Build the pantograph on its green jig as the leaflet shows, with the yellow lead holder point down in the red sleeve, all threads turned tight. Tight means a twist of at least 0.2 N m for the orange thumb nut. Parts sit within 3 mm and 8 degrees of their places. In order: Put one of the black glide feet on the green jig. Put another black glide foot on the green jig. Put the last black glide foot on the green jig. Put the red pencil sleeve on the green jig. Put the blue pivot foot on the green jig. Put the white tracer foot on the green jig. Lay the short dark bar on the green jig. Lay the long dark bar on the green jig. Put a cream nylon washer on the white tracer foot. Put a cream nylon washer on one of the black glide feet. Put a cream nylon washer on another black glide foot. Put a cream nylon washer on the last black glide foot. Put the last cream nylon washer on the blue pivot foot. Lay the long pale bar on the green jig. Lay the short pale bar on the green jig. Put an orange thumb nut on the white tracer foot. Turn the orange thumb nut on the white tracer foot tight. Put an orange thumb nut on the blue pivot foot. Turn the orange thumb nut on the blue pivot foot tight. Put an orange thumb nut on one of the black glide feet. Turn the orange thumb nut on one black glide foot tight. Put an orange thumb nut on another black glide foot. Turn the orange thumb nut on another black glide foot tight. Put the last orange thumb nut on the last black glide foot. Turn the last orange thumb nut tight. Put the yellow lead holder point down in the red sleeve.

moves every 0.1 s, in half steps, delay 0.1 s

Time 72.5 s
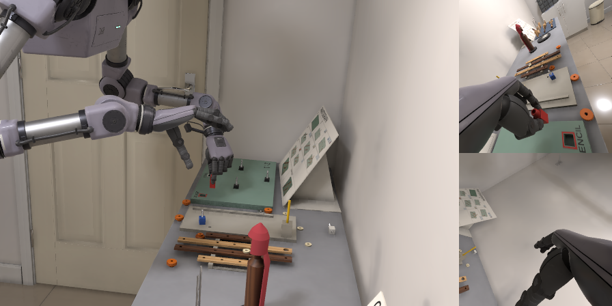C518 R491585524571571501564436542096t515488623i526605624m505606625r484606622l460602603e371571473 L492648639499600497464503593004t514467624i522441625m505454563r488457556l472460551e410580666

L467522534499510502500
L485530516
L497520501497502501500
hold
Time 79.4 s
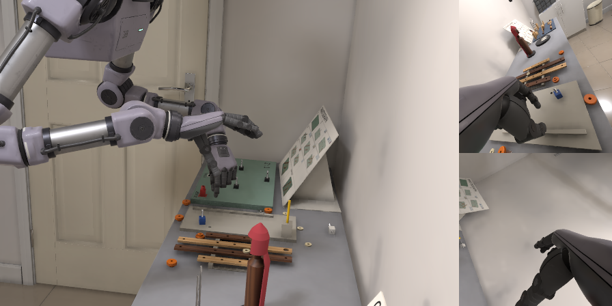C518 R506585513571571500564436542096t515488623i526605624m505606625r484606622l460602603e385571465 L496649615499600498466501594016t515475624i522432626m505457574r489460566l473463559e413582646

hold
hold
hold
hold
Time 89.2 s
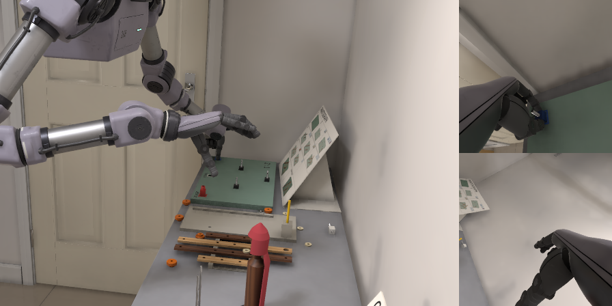C518 R505585514571571500564436541096t515488623i526605624m505606625r484606622l460602603e385571465 L494663739502600504522503403005t514468624i521442625m505455563r488457556l472460551e444574668

hold
L500500500
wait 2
Lt502490497i499510496
Lt500501500i500501500
Li500499500
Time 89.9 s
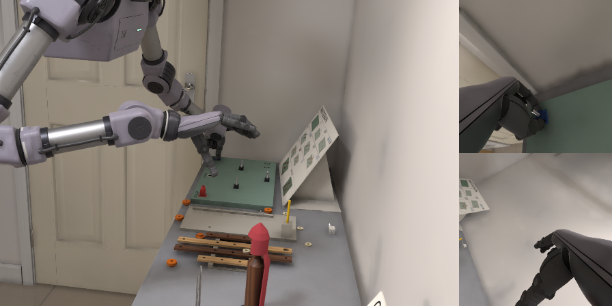C518 R505585514571571500564436541096t515488623i526605624m505606625r484606622l460602603e385571465 L494663739502600504522503403005t515468624i521441625m505455563r488457556l472460551e444574667

hold
Lt501500500i500499500
Lt500501500
Lt500505500i500495500m500500501
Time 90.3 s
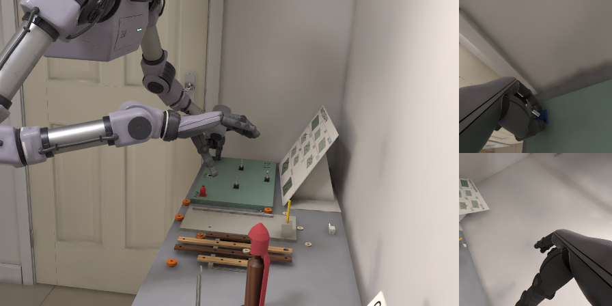C518 R505585514571571500564436541096t515488623i526605624m505606625r484606622l460602603e385571465 L494663739502600504522503403007t515469624i522439626m505455563r488457556l472460551e444574667

Lt501508500i501492499m500501505r500502504l500501504
Li501494500m500500506r500501505
Lm500500506r500501505l500501504
Lm500500506r500501505l500501504
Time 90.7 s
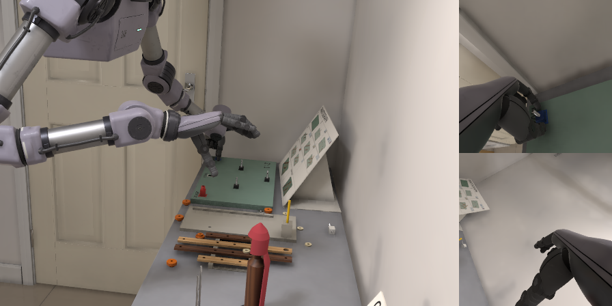C518 R505585514571571500564436541096t515488623i526605624m505606625r484606622l460602603e385571465 L494663739502600504522503403017t515476624i522432625m505456567r488458559l473461554e444574667

Lt499501501m500501505r500501505l500501504
L500488500r500501504
L500466500m500500502r500501502l500501502
L503442497500504500500t500498500
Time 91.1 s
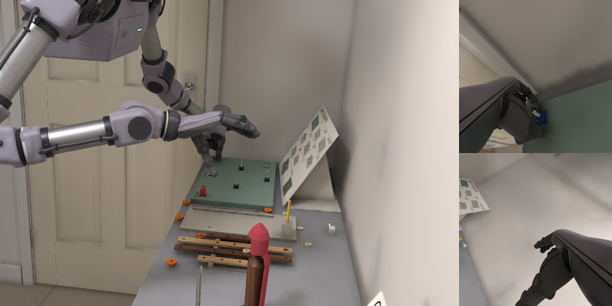C518 R505585514571571500564436541096t515488623i526605624m505606625r484606622l460602603e385571465 L495662739502600504522503403019t515478624i522432626m505457573r489459565l473462558e443574668

L513422490500510500500
L527422476501518498500
L543436459500530496500
L549456449500538494500t500499500
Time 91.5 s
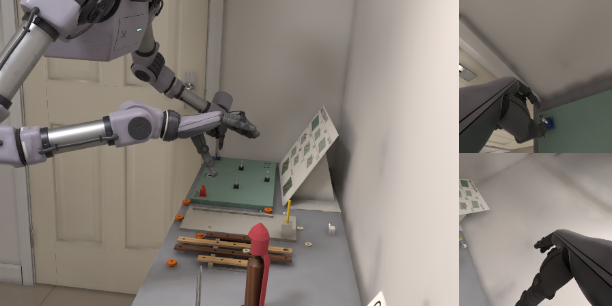C518 R505585514571571500564436541096t515488623i526605624m505606625r484606622l460602603e385571465 L497648737503600505516504401017t515476625i522432626m505456574r489460566l473463559e433565677

L548476451499538493500
L541492458498532495500
L531506472500524496500
L521510480499516497500
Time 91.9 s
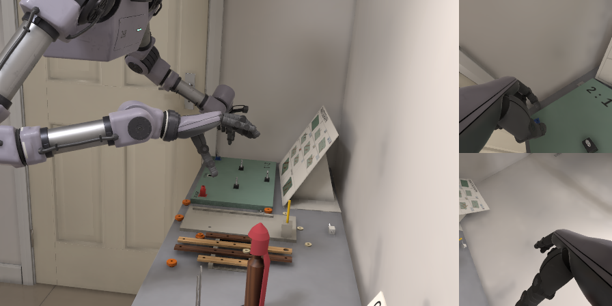C518 R505585514571571500564436541096t515488623i526605624m505606625r484606622l460602603e385571465 L507642727508600503490504401016t515475625i522432626m505456574r489460566l473463559e428561680

hold
hold
hold
hold
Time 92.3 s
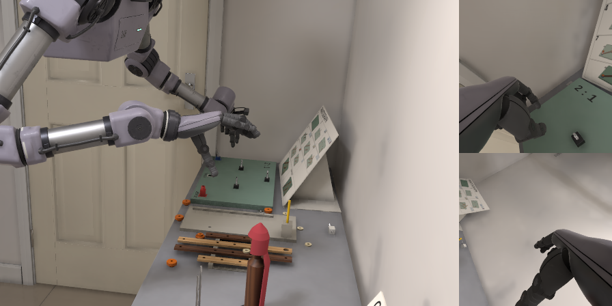C518 R505585514571571500564436541096t515488623i526605624m505606625r484606622l460602603e385571465 L510643725509600503483504401016t515475625i522432626m505456574r489460566l473463559e428563679

hold
hold
B502495500
B507486500
B512475500
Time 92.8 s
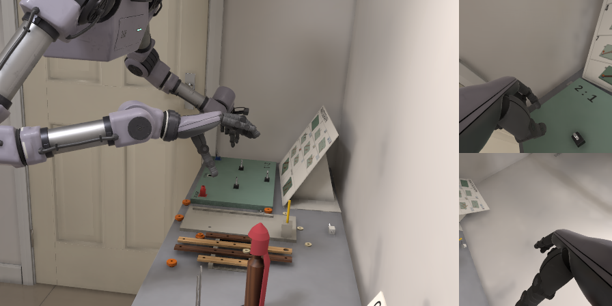C518 R505585514571571500564436541096t515488623i526605624m505606625r484606622l460602603e385571464 L510643725509600503483504401016t515475625i522432626m505456574r489460566l473463559e428563678

B517466500
B521458500
B525451500
B527445500
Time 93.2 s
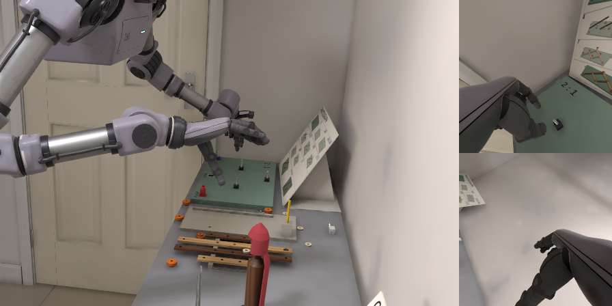C518 R510585500571571500564436541096t515488623i526605624m505606625r484606622l460602603e390571451 L515643710509600502483504401016t515475625i522432626m505456574r489460566l473463559e433563665

B529440500
B530438500
B530439500
B530441500
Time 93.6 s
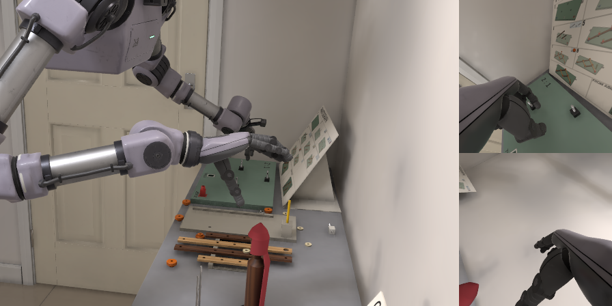C518 R520585473571571500564436541096t515488623i526605624m505606625r484606622l460602603e399571425 L525643684509600502483504401016t515475625i522432626m505456574r489460566l473463559e443563639

B528445500
B525449500
B522454500
B518462500
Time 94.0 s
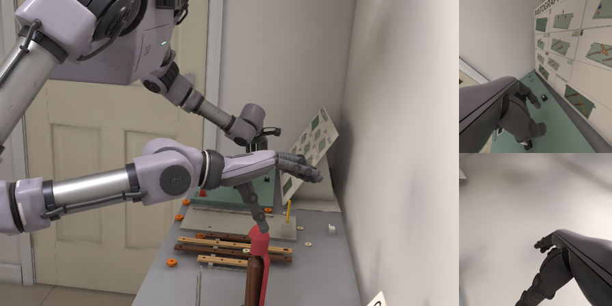C518 R529585449571571500564436541096t515488623i526605624m505606625r484606622l460602603e409571400 L534643659509600502483504401016t515475625i522432626m505456574r489460566l473463559e452563614

L499500502 B514472500
B509483500
B504493500
hold
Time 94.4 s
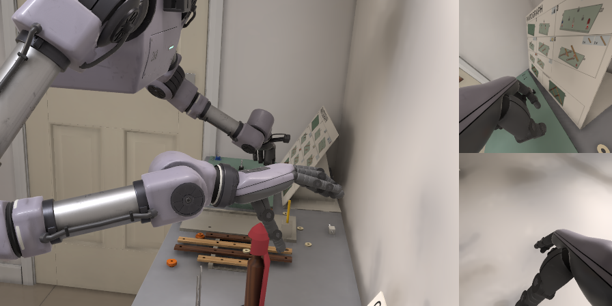C518 R534585435571571500564436542096t515488623i526605624m505606625r484606622l460602603e414571386 L539643646509600502483504401016t515475625i522432626m505456574r489460566l473463559e457563600

hold
L515494489499512497500 B500500500
L534488470498528495500
L556490452499544493500
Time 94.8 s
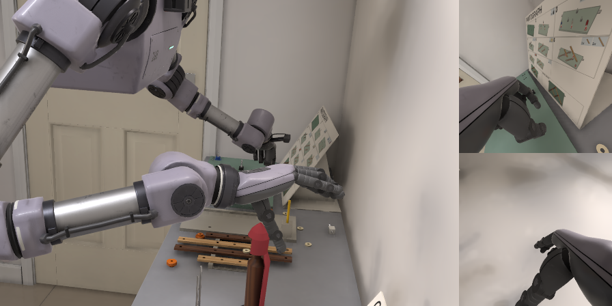C518 R534585435571571500564436541096t515488623i526605624m505606625r484606622l460602603e414571386 L540643645510600502481504402016t515475625i522432626m505456574r489460566l473463559e457563600

L572496434497554490500
L584502420496562490500
L591506414494568489500
L594510413492570488500
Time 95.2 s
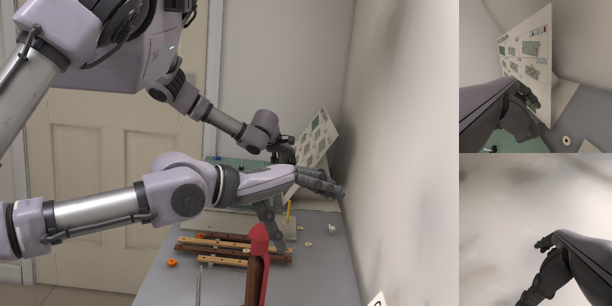C518 R534585435571571500564436541096t515488623i526605624m505606625r484606622l460602603e414571386 L554641632515599495447504416016t515475625i522432626m505456574r489460566l473463559e458566598

L590512416491568490500
L586518423492564493500
L581524429492558493500
L568530439491548494500
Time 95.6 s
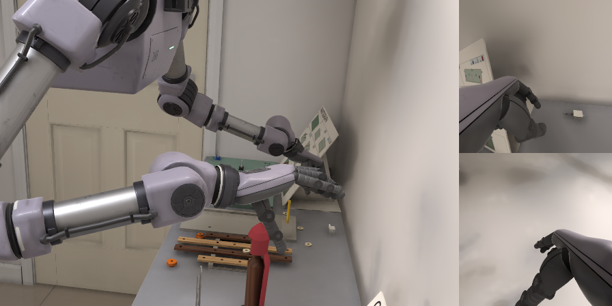C518 R534585435571571500564436541096t515488623i526605624m505606625r484606622l460602603e414571386 L573644614516597482413505450016t515475625i522432626m505456574r489460566l473463559e469573590

L549532455493536497500
L528538473496524498500
L512538487
L502526496
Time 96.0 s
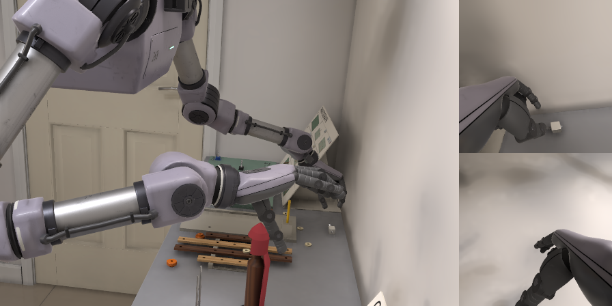C518 R534585435571571500564436541096t515488623i526605624m505606625r484606622l460602603e414571386 L585651604513596474403506476016t515475625i522432626m505456574r489460566l473463559e485575584

hold
hold
hold
hold
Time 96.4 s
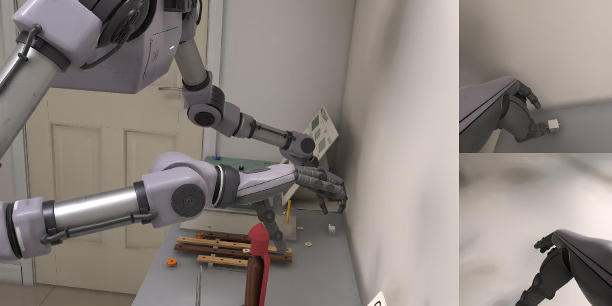C518 R534585435571571500564436541096t515488623i526605624m505606625r484606622l460602603e414571386 L585654604513596474403506477016t515475625i522432626m505456574r489460566l473463559e487576582

hold
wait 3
L497516490499500497500
L497532481
L498544480499500497500
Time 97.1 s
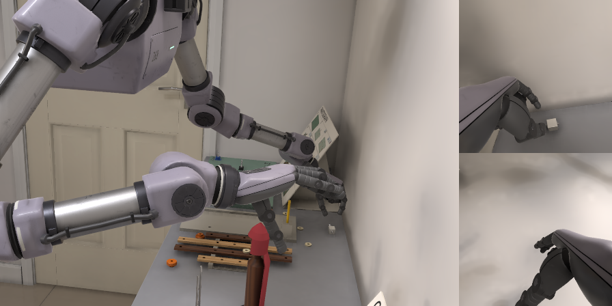C518 R534585435571571500564436541096t515488623i526605624m505606625r484606622l460602603e414571386 L584657602513595473403507477016t515475625i522432626m505456574r489460566l473463559e487576582

L500544489
L501538498
L500528500
L500516500
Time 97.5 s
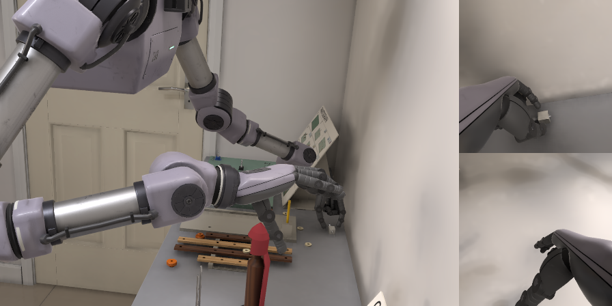C518 R534585435571571500564436541096t515488623i526605624m505606625r484606622l460602603e414571386 L585665600514595473403508477016t515475625i522432626m505456574r489460566l473463559e493577577

hold
hold
L500500500
Lt500498500i500502500
Lt500494500i500505500
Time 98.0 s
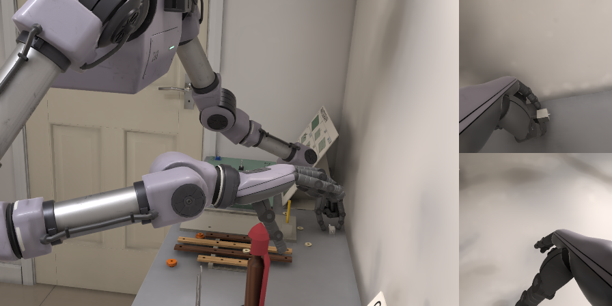C518 R534585435571571500564436541096t515488623i526605624m505606625r484606622l460602603e414571386 L584666600514595473403508477016t515475625i522432626m505456574r489460566l473463559e495577576

Li499508500
Lt500495500i500505500
Lt500496500i500505500
Lt500495500i500504500
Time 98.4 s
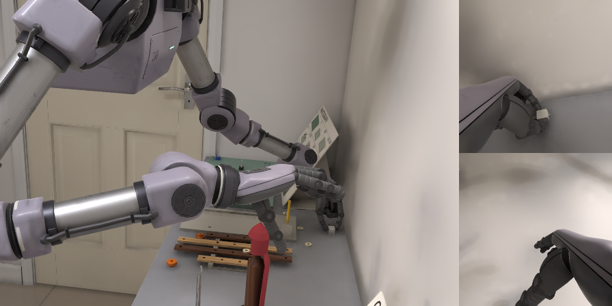C518 R534585435571571500564436541096t515488623i526605624m505606625r484606622l460602603e414571386 L584666600514595473403508477008t515470625i522438626m505456574r489460566l473463559e495577576

Lt500496499i499505499
Lt501488496i499513495m500500497r500500498l500499498
Lt502481493i498519491r500500497l500500497
Lm500500497
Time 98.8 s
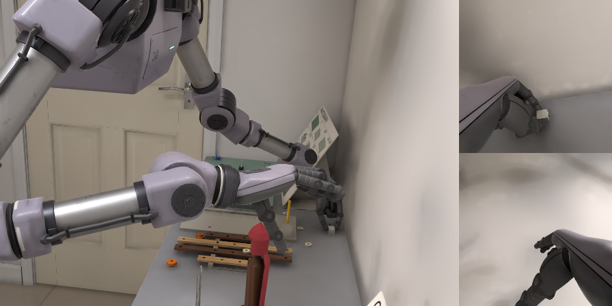C518 R534585435571571500564436541096t515488623i526605624m505606625r484606622l460602603e414571386 L584666600514595473403508477005t515468625i522440626m505456574r489460565l473463559e495577576

Lt504480493i499518492m500500497r500500497l500500498
Lm500500497r500500497l500500498
Lm500500497l500500498
L500496500m500500497r500500497l500500498
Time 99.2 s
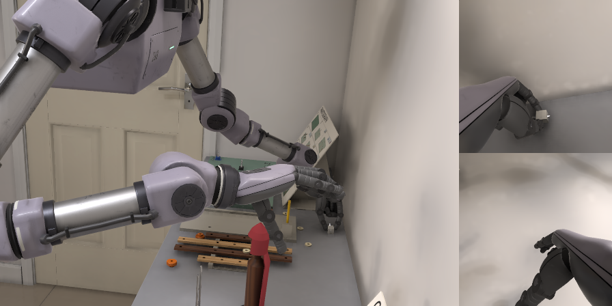C518 R534585435571571500564436541096t515488623i526605624m505606625r484606622l460602603e414571386 L584666600514595473403508477004t513467624i521442625m505456569r489460561l473462556e495577576

L496476500500498500500
L488456502500494500500t506480492m500500497r500499497l500499498
L463456500501482503500
L440464499501468503500t506480493m500500497l500499498
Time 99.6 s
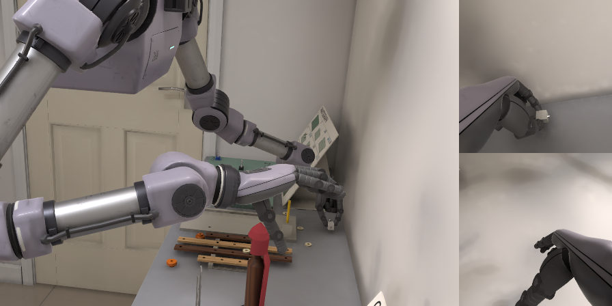C518 R534585435571571500564436541096t515488623i526605624m505606625r484606622l460602603e414571386 L583662600515595474404508475004t513467624i521441625m505456566r489460558l473462554e489578578

L426472496499460502500m500499498r500499499
L418478495497454501500
L411484496497450501500m500499499r500499499l500499499
L403490495497448501500
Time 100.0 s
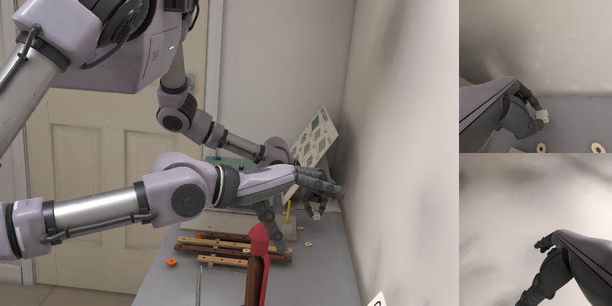C518 R534585435571571500564436541096t515488623i526605624m505606625r484606622l460602603e414571386 L569655600519596478414505450004t514467624i521442625m505455563r488458556l473461552e466580580

L395494494497442503500
L394498496497440503500
L406504498497446501500
L423512499499456502500
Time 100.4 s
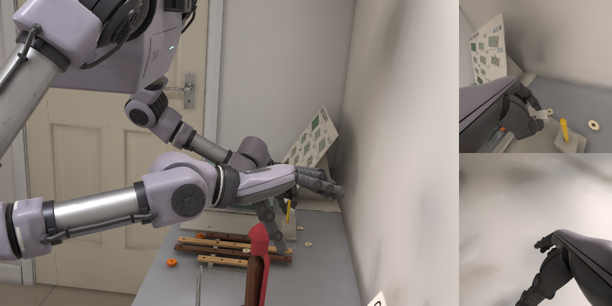C518 R534585435571571500564436541096t515488623i526605624m505606625r484606622l460602603e414571386 L549653599524596485440503420004t514467624i521442625m505455563r488458556l472460551e446578579

L452524500499474502500
L479530498499488502500
L496520500
hold
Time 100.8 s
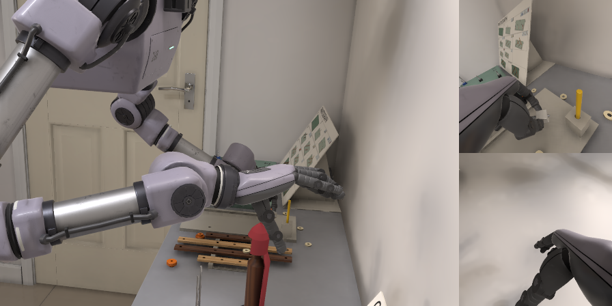C518 R534585435571571500564436541096t515488623i526605624m505606625r484606622l460602603e414571386 L538658599526596490458502409004t514467624i521442625m505455563r488458556l472460551e440578575

hold
hold
hold
Lt507479493r500499500l500499500
hold
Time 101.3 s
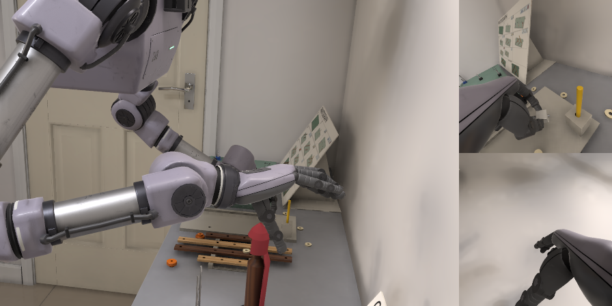C518 R534585435571571500564436541096t515488623i526605624m505606625r484606622l460602603e414571386 L537658599526596490459501409004t514467624i521442625m505455563r488458556l472460551e441578575

hold
hold
L500512500
L500524500
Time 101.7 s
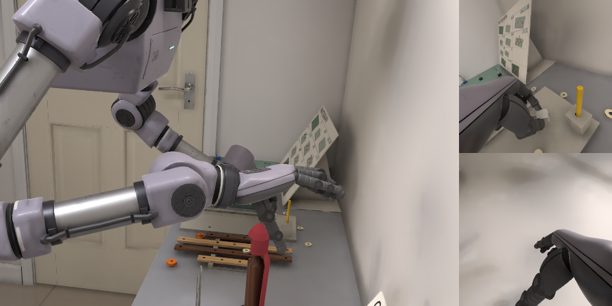C518 R534585435571571500564436541096t515488623i526605624m505606625r484606622l460602603e414571386 L537658599526596490459501409005t516468624i521441625m505455563r488457556l472460551e441578575

L499526497
L501520498
L500514500
L500506500t504479492
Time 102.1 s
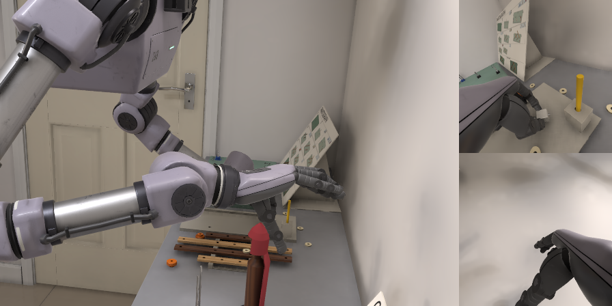C518 R534585435571571500564436541096t515488623i526605624m505606625r484606622l460602603e414571386 L537663599526596490459501409005t516468624i521441625m505455563r488457556l472460551e442580572

L499502502
hold
hold
hold
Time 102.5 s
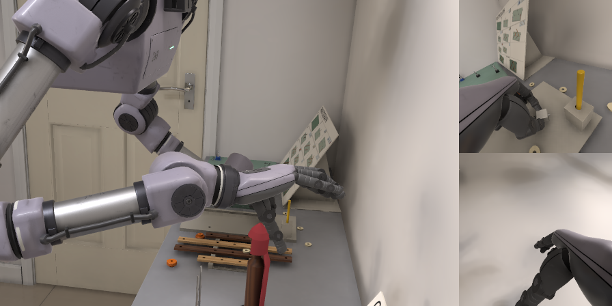C518 R534585435571571500564436541096t515488623i526605624m505606625r484606622l460602603e414571386 L537664599526596490459501409005t515467624i521441625m505455563r488457556l472460551e443581572

Lt502489497i499510497
Lt500501500i500501500
Li500499500
Lt500501500
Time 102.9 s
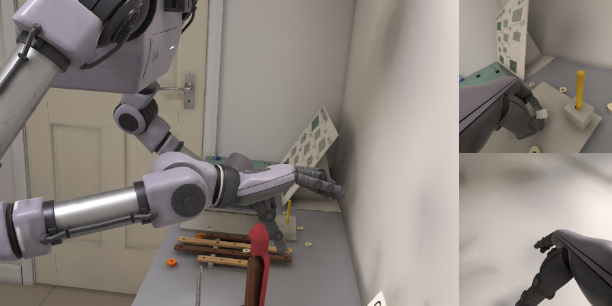C518 R534585435571571500564436541096t515488623i526605624m505606625r484606622l460602603e414571386 L537664599526596490459501409007t515469624i522440626m505455563r488457556l472460551e443581572

Li500499500
Lt500501500
Lt501505500i501495500m500500501
Lt501507500i501492500m500501505r500502504l500502504
